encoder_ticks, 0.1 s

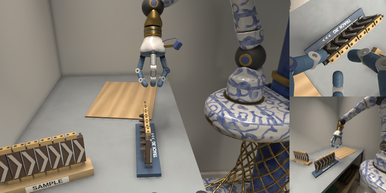R joints 52 13 54 113 19 54 -27, 469 79 1047, 12 43 -90, 94 24 24, 36, tips 0 -27 146, 22 13 147, -22 13 147. Torso joints 519. Base. Camera 678 843 1375, -21 -88 -43, -97 24 -1
2640,2196,2660,3329,2261,2660,1741,36,0,-27,146,22,13,147,-22,13,147,519,0,0,2048

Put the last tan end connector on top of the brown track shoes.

2732,2070,2670,3368,2368,2750,1641,50,0,-33,146,28,17,147,-28,17,147,519,0,0,2048
